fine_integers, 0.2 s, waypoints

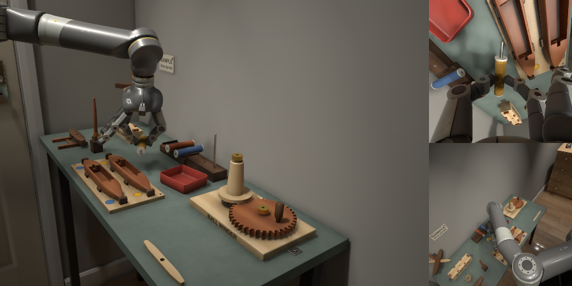R 623 -92 94, 12 16 -98, -57 82 7, 15, tips 0 -22 176, 30 115 166, 0 17 178, -30 114 166. Camera -192 -753 454, 84 43 -34, 46 -89 3
62320,-9215,9351,-8750,28454,1779,1504,0,-2168,17579,3034,11451,16553,0,1667,17767,-3035,11406,16587

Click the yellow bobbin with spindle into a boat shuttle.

58122,-9467,8864,-12474,27247,2208,32,0,-1641,17382,3034,11992,16055,0,1067,17545,-3034,11944,16084
